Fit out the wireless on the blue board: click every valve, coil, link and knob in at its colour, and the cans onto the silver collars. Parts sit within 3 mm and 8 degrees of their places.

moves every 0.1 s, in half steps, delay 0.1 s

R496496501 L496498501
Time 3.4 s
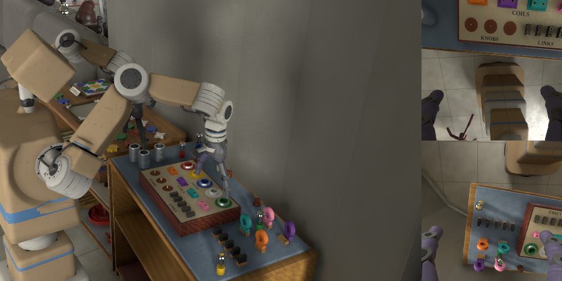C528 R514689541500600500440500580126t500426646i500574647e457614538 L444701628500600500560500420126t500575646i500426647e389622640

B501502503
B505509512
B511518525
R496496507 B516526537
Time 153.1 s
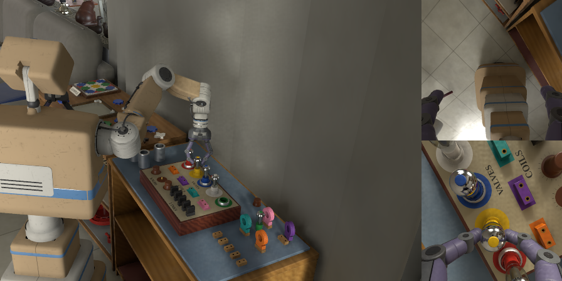C528 R503742662500598480400500502024t500481644i500522645e464648640 L361711673500600500600500495126t500575646i500426647e317633641

R497528495
hold
hold
R499510496
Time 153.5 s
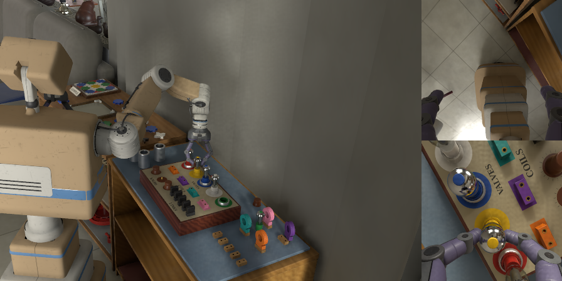C528 R503743662500598480400500502024t500480644i500521644e464649641 L361711673500600500600500495126t500575646i500426647e317633641

R499498497
R499494497
R499494497
R497494497
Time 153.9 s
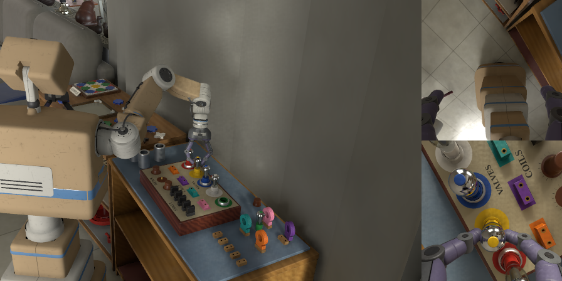C528 R503742662499598480400499502024t500480644i500521645e464648640 L362711674500600500600500495126t500575646i500426647e317633641

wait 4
R497494497
hold
hold
Rt500515494i500477491
R497496497t500501500i500499500
R497494497t500498500i500502500
R499486497500502500500t500496500i500504500
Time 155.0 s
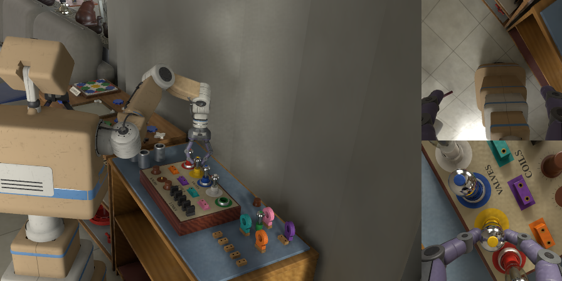C528 R503742662499598480400500502026t500479645i500522646e463647640 L362711673500600500600500495126t500575646i500426647e317633641

R499466496502506501500t500490500i500510500
R502444492502512501500t500489501i500511501
R516426478504520499500i500508501
R532420460504528499500
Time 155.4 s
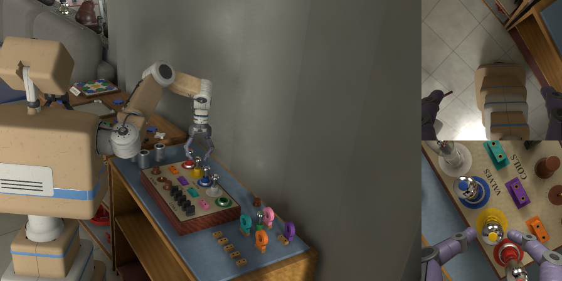C528 R504735662498598481400499507044t500470645i500530646e464643638 L362711673500600500600500495126t500575646i500426647e317633641

R548444438504530499500i500501500
R563476424505530497500
R568500419505532497500
R568514419505532497500
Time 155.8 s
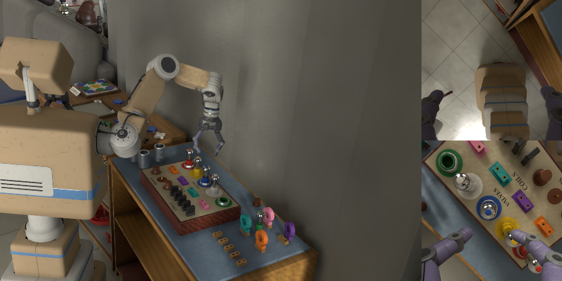C528 R514724650495599486404499529051t500466646i500534647e469634630 L362711673500600500600500495126t500575646i500426647e317633641

R569522417505532497500
R567522419506530496500
R568522419504530495500
R568522419504530495500
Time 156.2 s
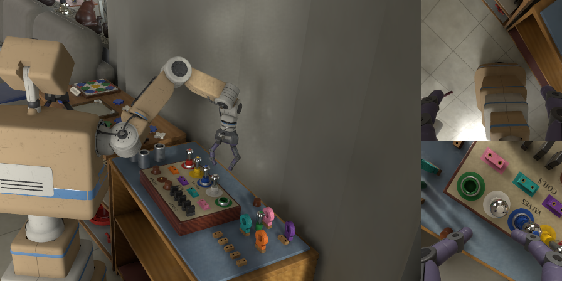C528 R529729632494599492414499551051t500466646i500534646e481635623 L362711673500600500600500495126t500575646i500426647e317633641

R568522419504532495500
R568522419504532495500
R567524417504530495500
R566526421504530493500
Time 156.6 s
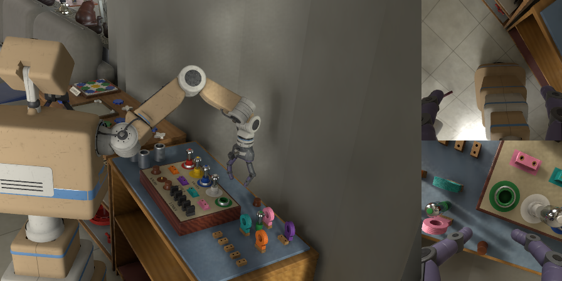C528 R546735613495600496430499572051t500466646i500534646e498640610 L362711673500600500600500495126t500575646i500426647e317633641

R562528426504530493500
R558532431502528492500
R545532445502522494500
R529530463501518496500
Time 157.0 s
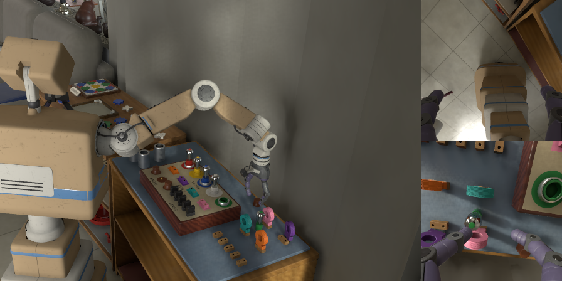C528 R559741599498600499445500584051t500466646i500534646e506646600 L362711673500600500600500495126t500575646i500426647e317633641

R513518481501510496500
hold
hold
hold
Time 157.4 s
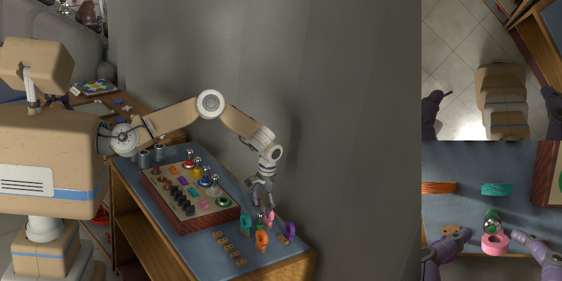C528 R563746594500600500452500588051t500466646i500534646e509650596 L362711673500600500600500495126t500575646i500426647e317633641

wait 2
R498496499
hold
R498498499
R498498499
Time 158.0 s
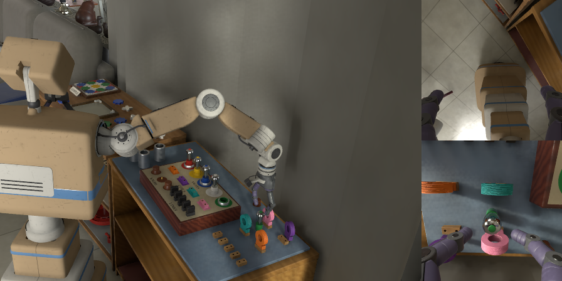C528 R563746594500600500452500588051t500466646i500534646e509650596 L362711673500600500600500495126t500575646i500426647e317633641

hold
hold
R498516499t500505500i500495500
R498538499
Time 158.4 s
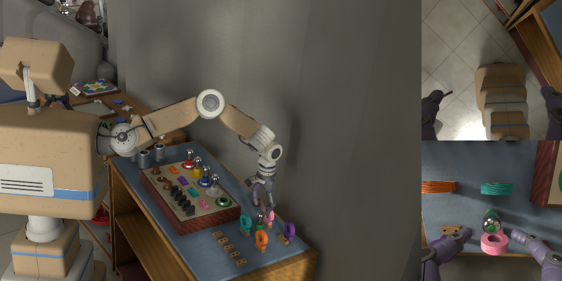C528 R563747594500600500452500588051t500466646i500534646e509650596 L362711673500600500600500495126t500575646i500426647e317633641

R499540497i500495500
R499532497t500505500i500495500
R499518497i500495500
R497508497t500505500i500495500
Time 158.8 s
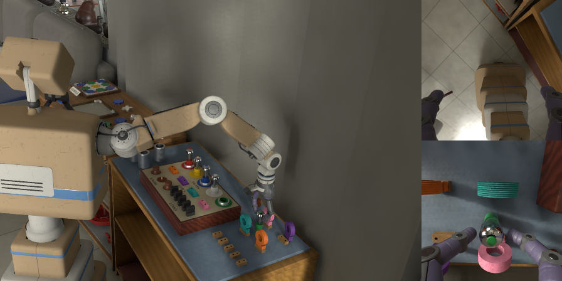C528 R563755594500600500452500588039t500473646i500528647e511656596 L362711673500600500600500495126t500575646i500426647e317633641

Rt500505500i500495500
Rt500504500i500495500
R498496499t500504500i500495500
Rt500505499i500492498
Rt500517494i500475490
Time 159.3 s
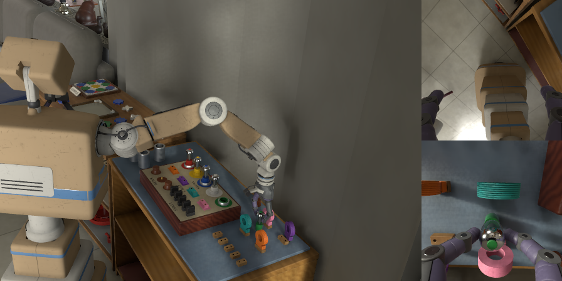C528 R563756594500600500452500588029t500477646i500523647e511656596 L362711673500600500600500495126t500575646i500426647e317633641

Rt500527487i500461479
R496492499t500530485i500459476
R496476499500502500500t500530485i500458476
R494458500500504500500
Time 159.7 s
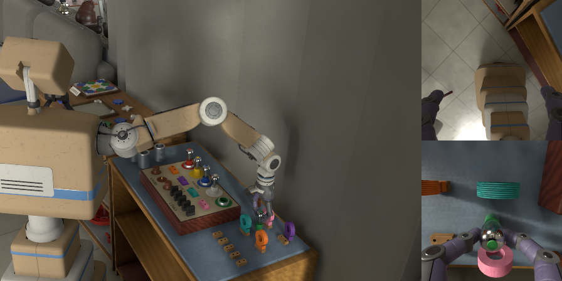C528 R563756594500600500452500588025t500480645i500521646e511656597 L362711673500600500600500495126t500575646i500426647e317633641

R480438508500508500500
R463426517500512500500
R443432528500514500500
R430446534499514502500
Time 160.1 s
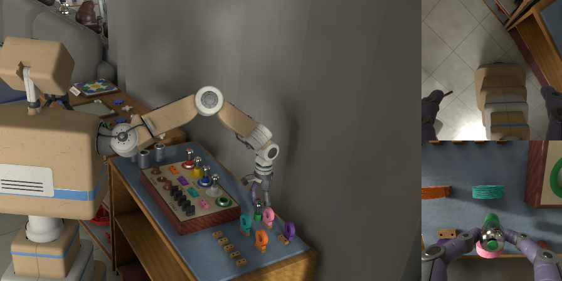C528 R559745597501600500457500590025t500480645i500521646e506646600 L362711673500600500600500495126t500575646i500426647e317633641

R424458538499514502500
R422468540499514502500
R417474542499514502500
R419480541499514502500
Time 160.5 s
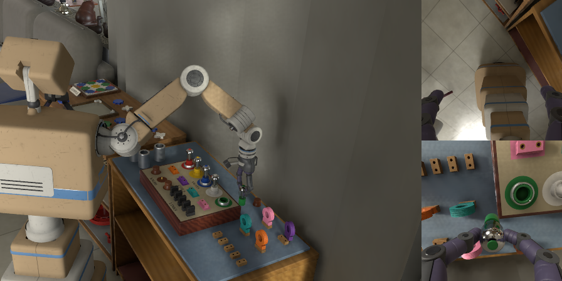C528 R544735605501600500467500594025t500480645i500521646e494634609 L362711673500600500600500495126t500575646i500426647e317633641

R438496530499512502500
R458508520501510503500e481494513
R478508510e494498504
Re499500502
